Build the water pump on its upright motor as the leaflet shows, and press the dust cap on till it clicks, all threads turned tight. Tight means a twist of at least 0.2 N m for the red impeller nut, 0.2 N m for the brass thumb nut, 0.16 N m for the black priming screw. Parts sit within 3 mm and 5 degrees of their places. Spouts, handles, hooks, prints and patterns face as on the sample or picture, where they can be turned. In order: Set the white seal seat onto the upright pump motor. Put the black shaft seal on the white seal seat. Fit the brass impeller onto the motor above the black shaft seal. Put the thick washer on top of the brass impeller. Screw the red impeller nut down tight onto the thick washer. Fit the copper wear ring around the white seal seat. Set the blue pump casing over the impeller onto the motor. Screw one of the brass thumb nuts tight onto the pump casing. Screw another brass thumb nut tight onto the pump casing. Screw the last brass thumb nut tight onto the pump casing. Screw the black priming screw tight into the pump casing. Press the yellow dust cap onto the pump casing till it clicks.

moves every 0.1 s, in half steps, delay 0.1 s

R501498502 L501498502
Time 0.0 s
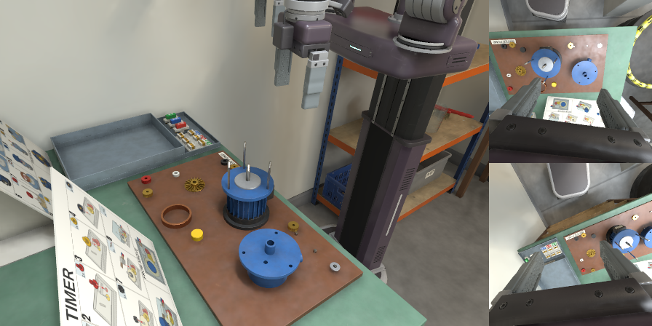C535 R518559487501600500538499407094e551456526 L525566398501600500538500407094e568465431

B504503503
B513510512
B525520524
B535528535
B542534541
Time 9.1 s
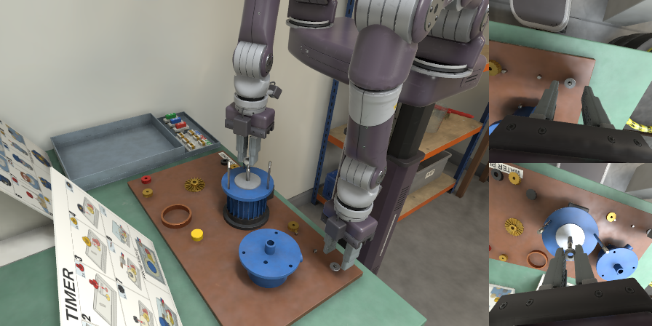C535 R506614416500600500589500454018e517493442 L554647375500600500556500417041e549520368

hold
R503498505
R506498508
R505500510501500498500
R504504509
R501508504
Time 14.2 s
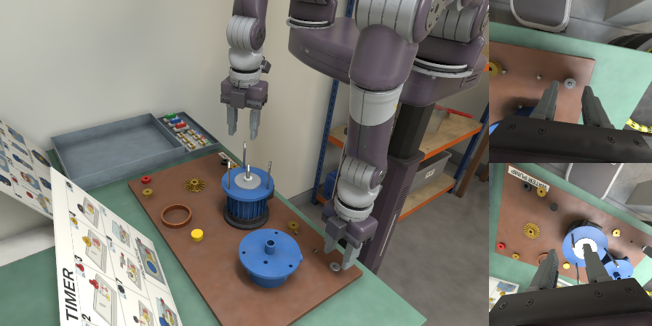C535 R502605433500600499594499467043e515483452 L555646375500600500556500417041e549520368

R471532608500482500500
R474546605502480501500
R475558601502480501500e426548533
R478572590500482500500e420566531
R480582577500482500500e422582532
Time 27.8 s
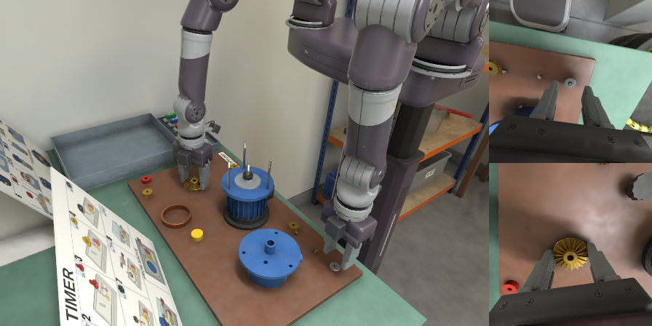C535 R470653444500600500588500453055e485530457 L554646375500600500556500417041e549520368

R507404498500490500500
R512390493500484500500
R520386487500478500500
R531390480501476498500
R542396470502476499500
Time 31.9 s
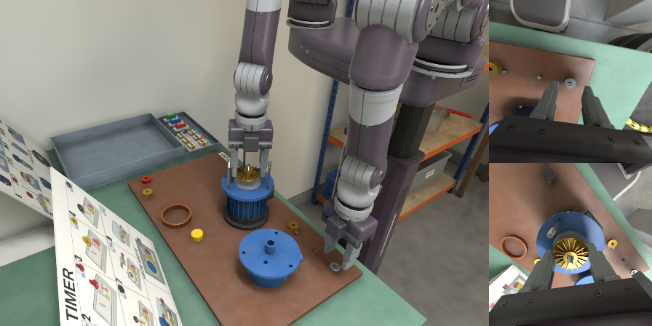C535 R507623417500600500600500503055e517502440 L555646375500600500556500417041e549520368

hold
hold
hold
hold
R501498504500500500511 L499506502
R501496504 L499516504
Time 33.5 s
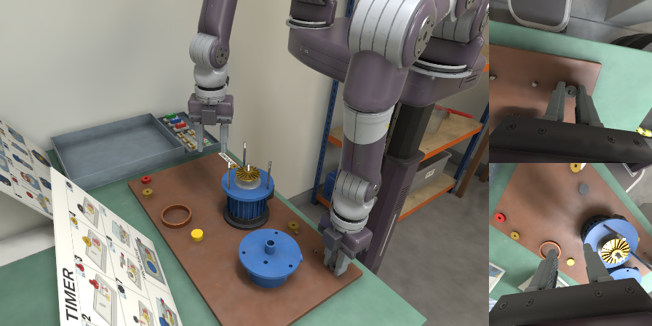C535 R482614427501600500600499492044e502495453 L554654375500600500556500417021e548527368

R401540548499514502500
R401544547499514502500 L501498502
R406550546501514502500 L501486502
R408556546501514502500 L501468502
R411562543499514502500 L498440506
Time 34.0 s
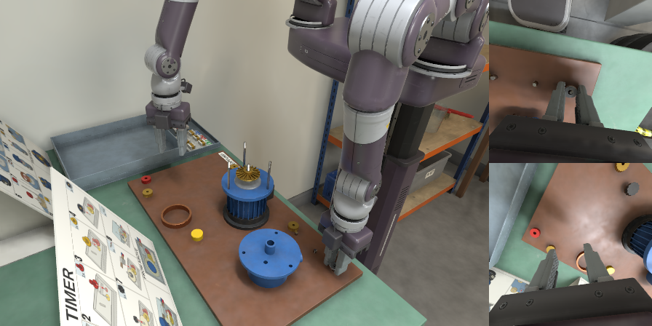C535 R456625439501600500598499480044e485509461 L554653375500600500556500417021e548526368

R420568539499512502500 L493420510
R439572532501510502500 L482406520
R458568523501508504500 L471404529500502500500
R480552513 L460408538
R494534505499502502500 L451416546
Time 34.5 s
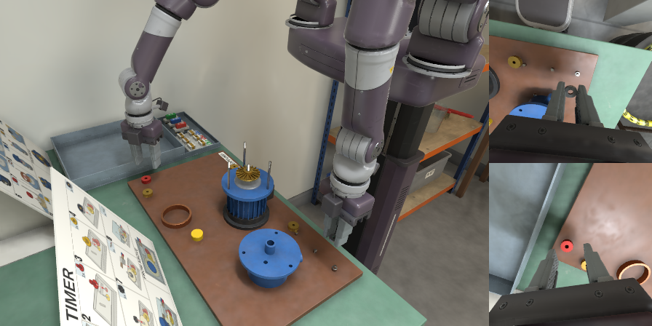C535 R437643448501600500595499470044e476532469 L550633379500600499556500417021e547505375

R502518501 L445426553
R502506501 L440434556
L435438560502502501500
L432444562
L427452564
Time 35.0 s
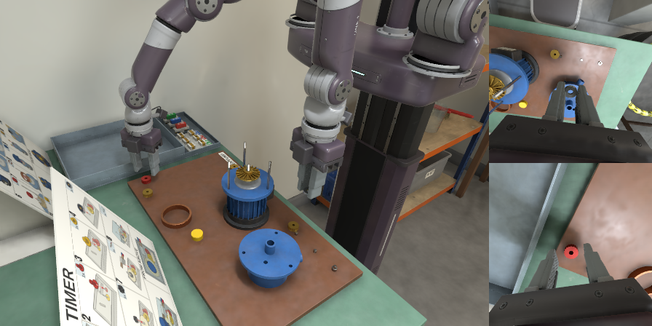C535 R436648448501600500595499469044e476538469 L535614392500600499555500417021e542486396

L422458567
L424468570502502501500
L426478570502502501500
L431498566502502501500
L440518556
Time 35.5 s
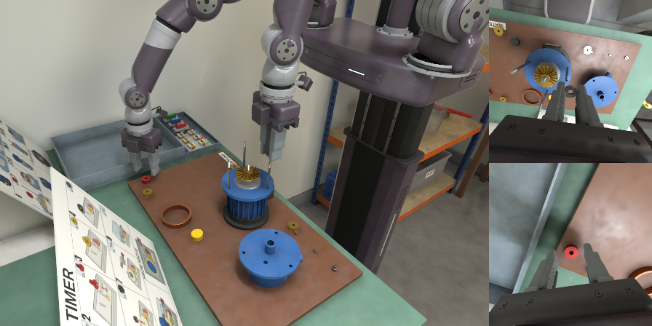C535 R436648448501600500595500469044e476538469 L516604410500600499554499416021e539481414

L460538536
L480550519
L493542509
L499528502
L504512501
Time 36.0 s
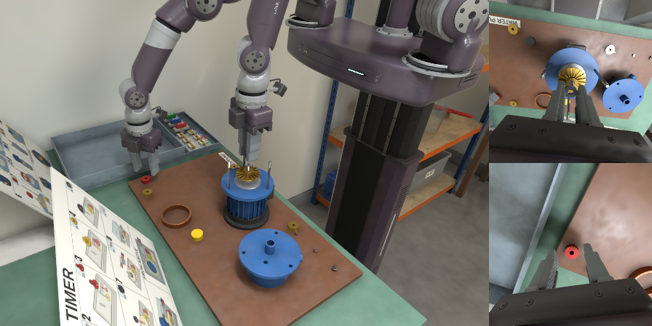C535 R436648448501600500595500469044e476538469 L506614418500600500554500416021e531491420

hold
hold
hold
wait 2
R504496499 L502500499
R505496497
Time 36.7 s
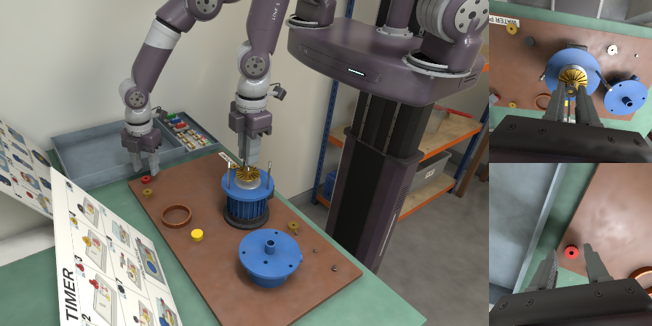C535 R436648448501600500595499469044e476538469 L506615418500600500554500416021e531492420

L504498499
L504498499
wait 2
L502498499
L504498495
L504502493
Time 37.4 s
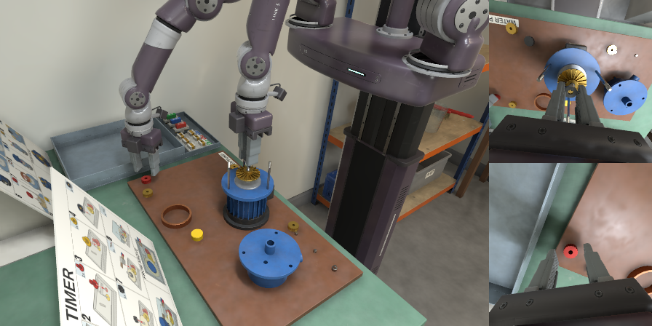C535 R436648448501600500595499469044e476537469 L506615418500600500554500416021e531492420

L506506495
L504508499
L502510499
L502510501
L502510501
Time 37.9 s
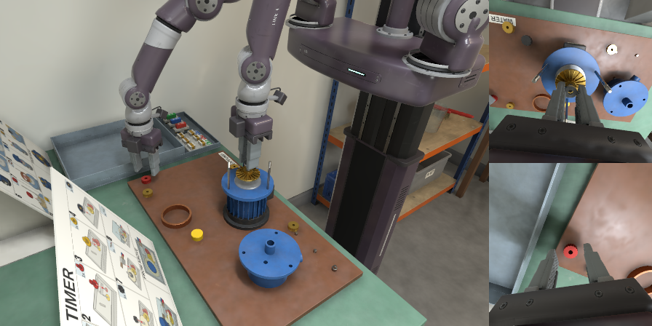C535 R436648448501600500595500469044e476537469 L506618417500600500554500416021e530494419

L502510499
L502510499
L504510499
L504510501
L502508501
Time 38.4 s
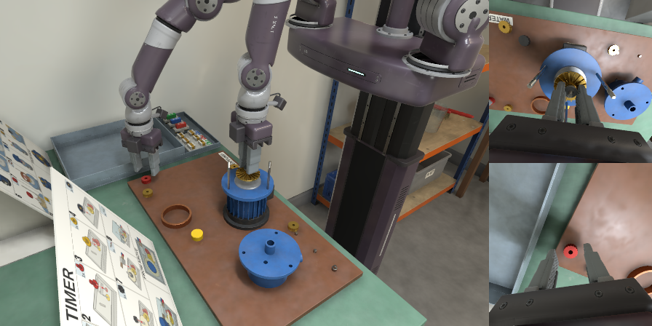C535 R436648448501600500595500469044e476537469 L506621417500600500554500416021e529496419

L502510501
L502510499
L502498499
hold
hold
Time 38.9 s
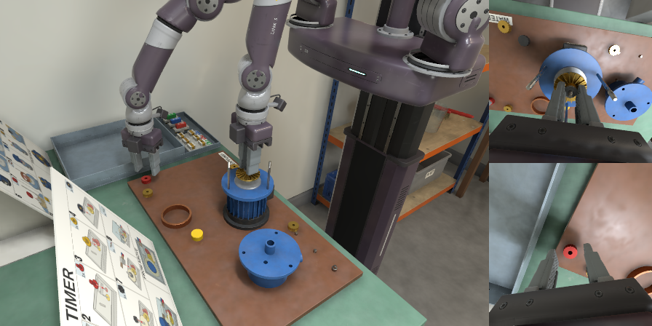C535 R436648448501600500595499469044e476538469 L506621417500600500554500416021e528497419

hold
hold
hold
R501500496 L504498501500500500510
R500504494 L502496501
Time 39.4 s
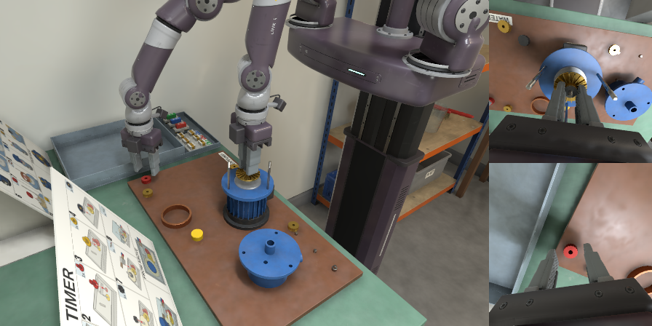C535 R436648448501600500595500469044e476537469 L506621417500600500554500416021e528497419

R500508494 L502486499
R500512494 L504474493500502500500
R502516494 L509462477500508500500
R503516497 L515456456500514500509
R502514499 L520462431500524500500
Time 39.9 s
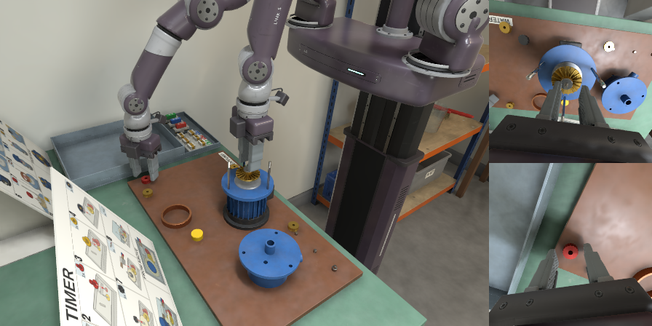C535 R435651446501600500595499469044e476542468 L507615414500600500550500414040e531493418

R502512499 L523474413500530500500
R502508499 L526484403498534499500
R504504499499500502460 L527492400498534499500
R502500501499500502460 L527498400498534499500
R502498501500500500474 L526504401498534499500
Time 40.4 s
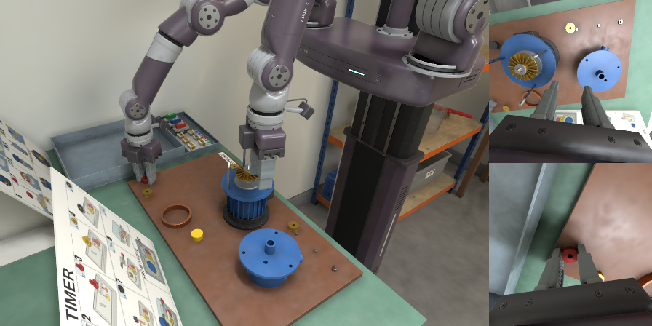C535 R435654446500600500595500469024e477546468 L513610390500600501524501403040e537488402

L526510403498536499500
L525518407498534499500
L520524424498526499500
R504496501 L515530446498520499500
R506484500 L510528472
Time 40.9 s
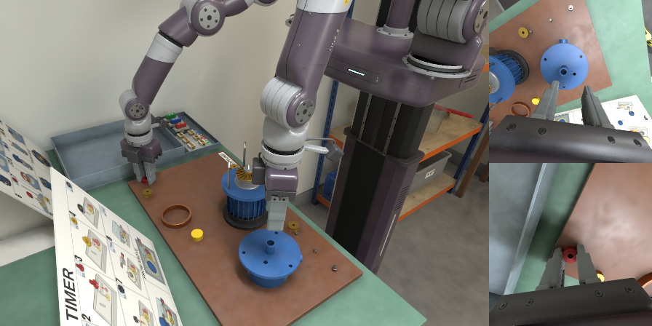C535 R435654446500600500595500469024e477546469 L518615367500600501496501400040e543493386

R513468498500496500500 L505522489498504499500
R532448489500478500500
R559434477500454500500
R575428470501426498500
R585430466501404498500
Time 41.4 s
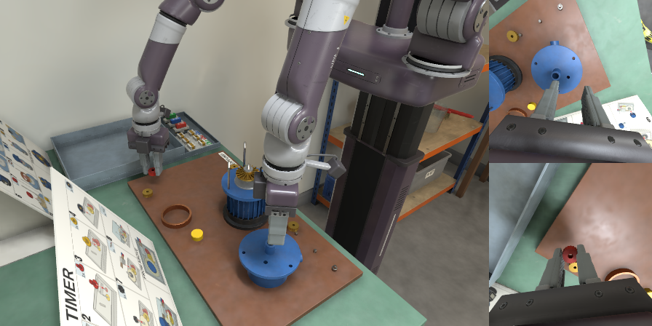C535 R444643442499600500600501492024e478532465 L518619365501600500492500400040e542497382

R588434463501394498500 L502500501
R590438463501392498500
R590440463501392498500
R592442462501392498500
R594444463501392498500
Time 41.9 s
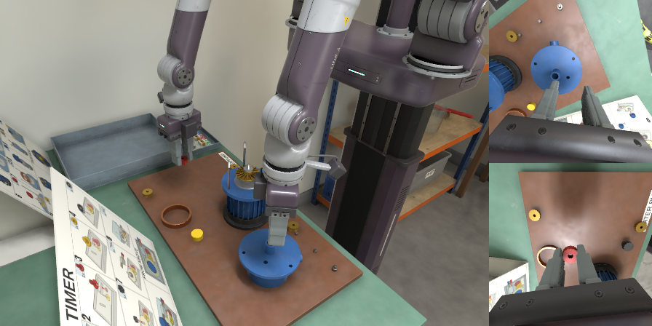C535 R467626433499600500563501578024e490509456 L519619365501600500493500400040e542498382

R594446463501392498500
R595448461501392498500
R596452461501392498500
R596458461501390498500
R590466463501394498500
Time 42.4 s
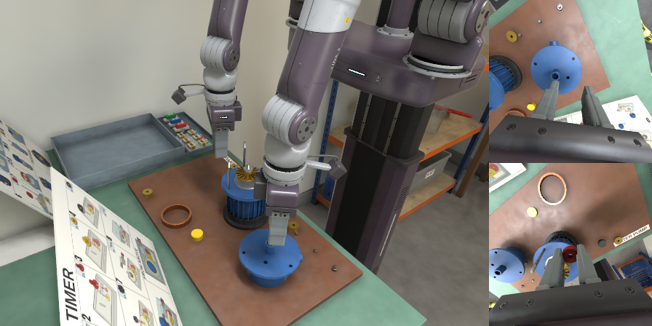C535 R492613423499600500470500595024e508495450 L519619365501600500493500400040e542498382

R575482470501414498500
R556500479501438498500
R532514489501466498500
R511520497499488498500
R502514501
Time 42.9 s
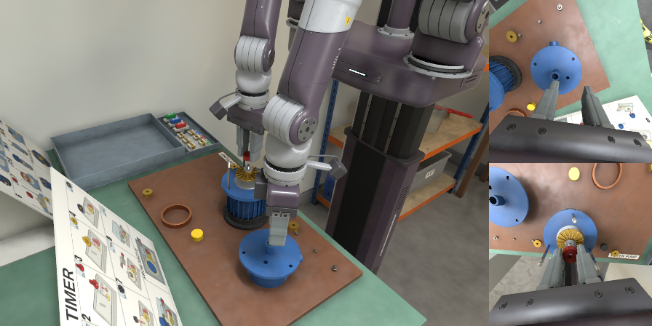C535 R507612416500600501422500563024e519492445 L519619364500600500493500400040e542498382

R501504502
hold
hold
hold
hold
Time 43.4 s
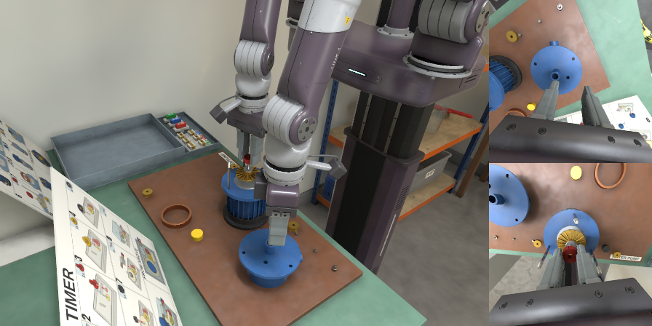C535 R507613416500600500422500562024e519493444 L519619365500600500493500400040e542498382

R499498504 L499498504
hold
R499500504
hold
hold
hold
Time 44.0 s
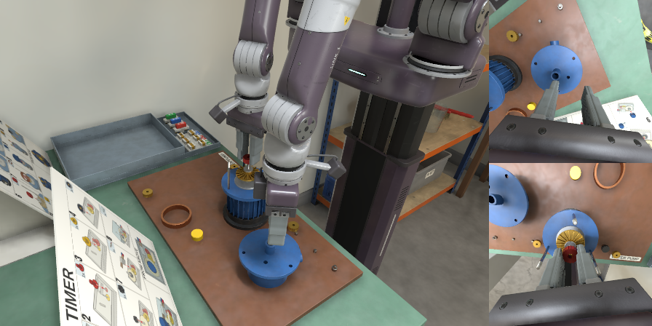C535 R507613417500600500422500563024e518493444 L519619365500600500493500400040e542498382

R501500502
R503506503
R503512503
R501514502
R501512502500524500500
R501510504500568500500
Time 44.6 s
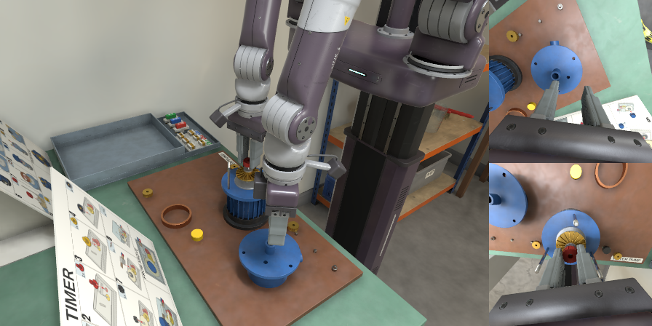C535 R507616417500600500423500564024e518495443 L518619365500600500493500400040e542498382

R501504504499600502500
R501498502499612502500
R501500502500614500500
R501502502500612500500
R501504502500612500500
